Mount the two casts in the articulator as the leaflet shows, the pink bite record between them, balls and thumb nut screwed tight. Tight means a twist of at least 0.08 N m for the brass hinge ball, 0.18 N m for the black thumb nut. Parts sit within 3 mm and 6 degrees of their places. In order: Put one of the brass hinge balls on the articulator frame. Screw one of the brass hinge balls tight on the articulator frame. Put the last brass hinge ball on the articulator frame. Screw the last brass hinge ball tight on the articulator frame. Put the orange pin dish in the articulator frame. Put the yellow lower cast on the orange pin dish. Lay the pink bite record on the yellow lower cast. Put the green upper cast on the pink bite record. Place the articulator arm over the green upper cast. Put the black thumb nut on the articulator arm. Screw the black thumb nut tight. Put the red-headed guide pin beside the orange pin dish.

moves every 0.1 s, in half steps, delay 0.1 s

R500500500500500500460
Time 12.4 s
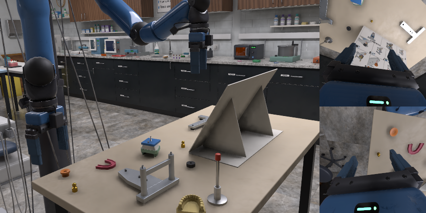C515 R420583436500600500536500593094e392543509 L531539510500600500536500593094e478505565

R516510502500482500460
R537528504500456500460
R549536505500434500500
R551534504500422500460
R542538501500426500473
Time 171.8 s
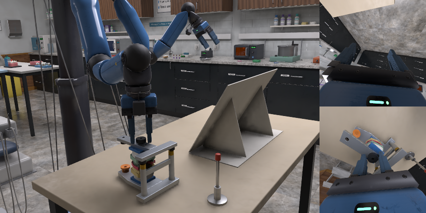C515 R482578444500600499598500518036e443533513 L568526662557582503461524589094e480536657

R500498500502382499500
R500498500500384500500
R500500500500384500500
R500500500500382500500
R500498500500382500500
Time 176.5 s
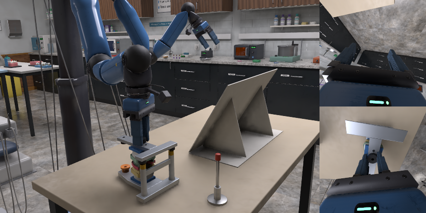C515 R482579444500600500454500411027e444533512 L568526662557582503461524589094e481536657

R499502498500510500500
hold
hold
R499502498500500500500
R499500498500498500515
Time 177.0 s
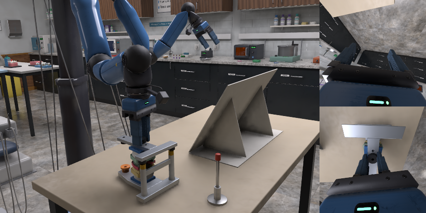C515 R482579444500600500448500415027e444532512 L568526662557582503461524589094e481536657

R499500498500496500509
hold
R500500500
R501496502
R501478502
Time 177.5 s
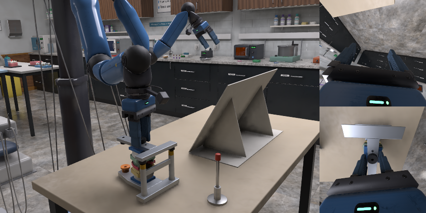C515 R482579443500600500449500414036e444533512 L568526662557582503461524589094e481536657

R502460499500496500504
R513448494495474498500
R530448489490450498500
R546460481484430499500
R561474474482418499500
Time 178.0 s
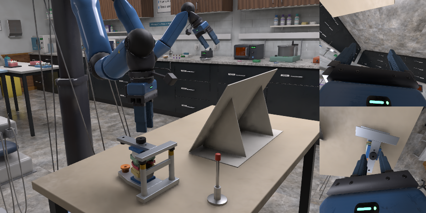C515 R487567442502600495473495404040e446531511 L568526662557582503461524589094e481536657

R570482470479414503500
R574488469477414504500
R574492469477414506500
R575494466476414509500
R575496466473416512500
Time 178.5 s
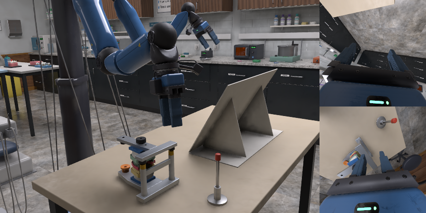C515 R506564433509597478552477418040e454527508 L568526662557582503461524589094e481536657

R572500465472418515500
R568502467471418518500
R564506466470418520500
R558510469469420523500
R550516470468422526500
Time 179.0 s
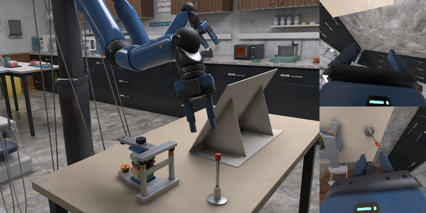C515 R525564424516591462597478487040e462521505 L568526662557582503461524589094e480536657

R535526475468426526500
R520532482471438524500
R507524492482464515500
R501508497
hold
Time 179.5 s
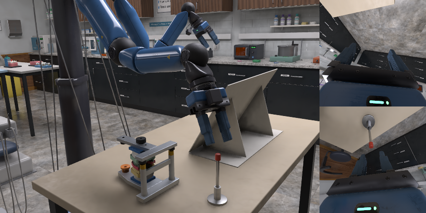C515 R532570419521585452592500540040e465519505 L568526662556582503461524589094e481536657

R498498501500500500500
hold
R500504500
R500520500
R499536498
R501542497
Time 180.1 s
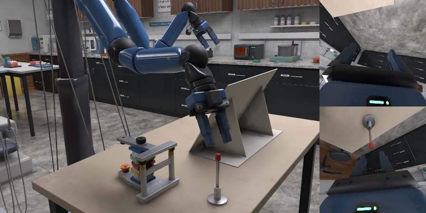C515 R532572419521585452592500540040e465519505 L568526662557582503461524589094e480536657

R500542500
R498534501
R500520500500500500460
R500508500
hold
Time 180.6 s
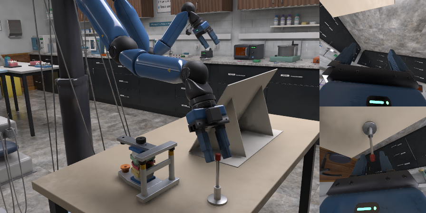C515 R532582418521585452592500540040e466517504 L568526662557582503461524589094e480536657

R500500500
R500500500
hold
hold
hold
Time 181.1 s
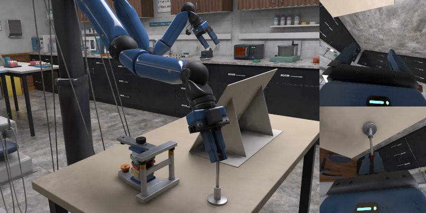C515 R532582418521585452592500540013e466517504 L568526662557582503461524589094e480536657

hold
R500482500
R500464500
R498448501
R495440502
R480438509500502500500
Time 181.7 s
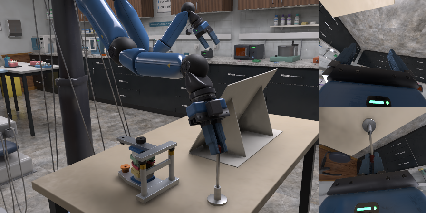C515 R532576418521585452592500540013e465519505 L568526662556582503461524589094e480536657

R461440520500506500500
R441432534500510500500
R423424544503514501500
R414424553503518501500
R413430560501522502500
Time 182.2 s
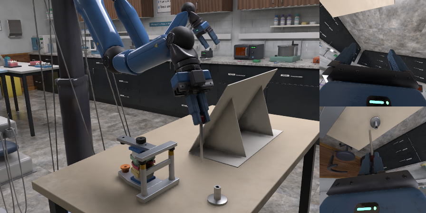C515 R520557426518585451594500534013e458527512 L568526662556582503461524589094e481536657

R410444563501524502500
R405458566501524502500
R398476564500522500500
R390492562500520500500
R385506557501518502500
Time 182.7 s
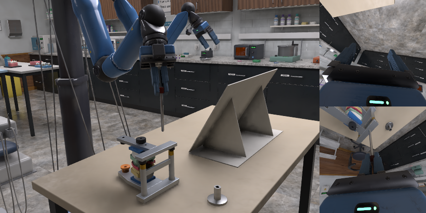C515 R495543443508585449599499515013e446536524 L568526662556582503461524589094e481536657

R388518549499516503500
R411528536498512501500
R438534524
R467524511
R490508502
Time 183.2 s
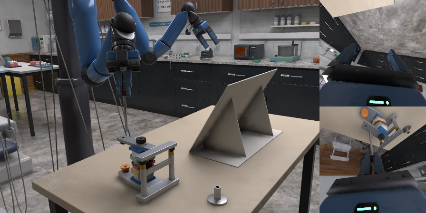C515 R469548455502585448600499503013e430543540 L568526662557582503461524589094e481536657

R500502500501502502500
R500500500
hold
hold
hold
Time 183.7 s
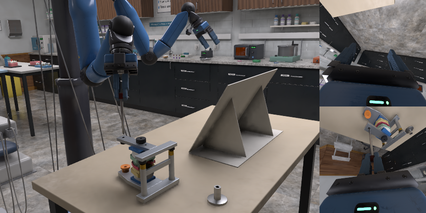C515 R468549456501585448600500502013e429543541 L568526662556582503461524589094e481536657

R498500501
R497500499
hold
R500500500
hold
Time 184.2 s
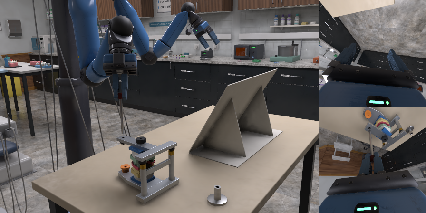C515 R468549455501585448600500502013e429543541 L568526662557582503461524589094e480536657

hold
R498504501
R498510501
R500512500
R500512500
R500512500
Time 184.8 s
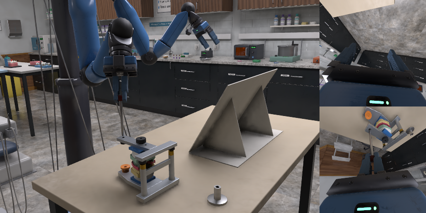C515 R468551456501585448600500502013e428543542 L568526662557582503461524589094e480536657

R498514501
hold
hold
hold
R500526500
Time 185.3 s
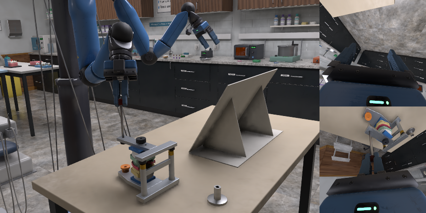C515 R468554456501585447600500502013e427543544 L568526662557582503461524589094e480536657

R500552500
R500562500
R498562501
R498562501
R499558503
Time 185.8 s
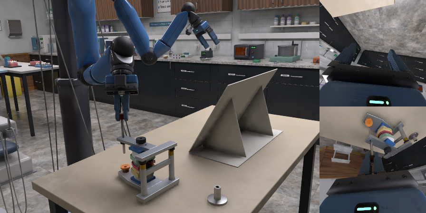C515 R467568455501585448600500502013e423543549 L568526662557582503461524589094e481536657

R500540500
R500522500
R500512500
R500508500
hold
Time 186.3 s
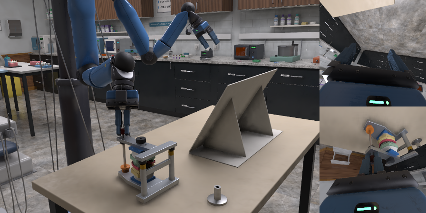C515 R468577455501585448600500502013e422543550 L568526662557582503461524589094e480536657

hold
R498502501500500500515
R500502500500500500513
R500502500
hold
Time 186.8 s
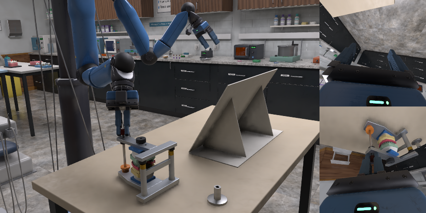C515 R467577456501585447600500502016e422543551 L568526662557582503461524589094e480536657

hold
hold
R500486500
R500456500
R500432500500500500540
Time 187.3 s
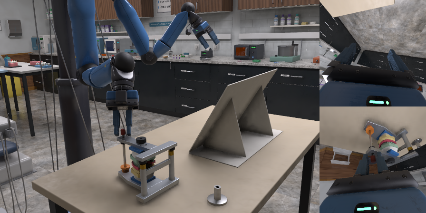C515 R467576456501585447600500502026e422543550 L568526662557582503461524589094e480536657

R500422500500500500540
R500426500500500500540
R499434498500500500540
R499456498502500499540
R500480500500500500536
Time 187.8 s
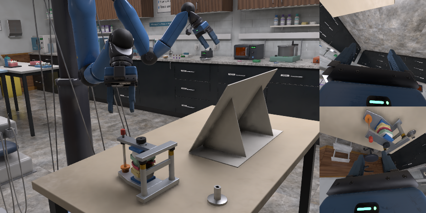C515 R468557456501585447600500502058e426543545 L568526662557582503461524589094e480536657

hold
hold
hold
hold
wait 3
R501500497
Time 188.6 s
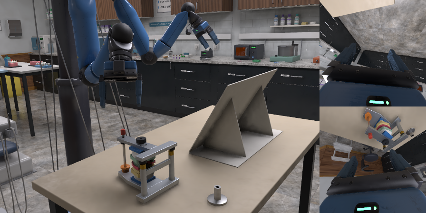C515 R468555456501585447600500502094e427543544 L568526662557582503461524589094e481536657

hold
hold
hold
hold
hold
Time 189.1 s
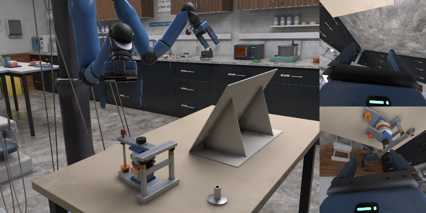C515 R468555455501585447600500502094e427543544 L568526662557582503461524589094e480536657

hold
hold
hold
hold
hold
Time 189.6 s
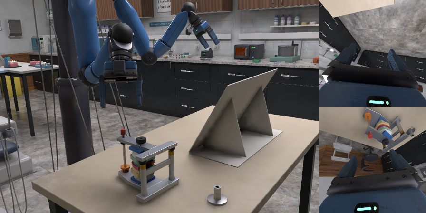C515 R468555455501585447600500502094e427543544 L568526662557582503461524589094e480536657

done
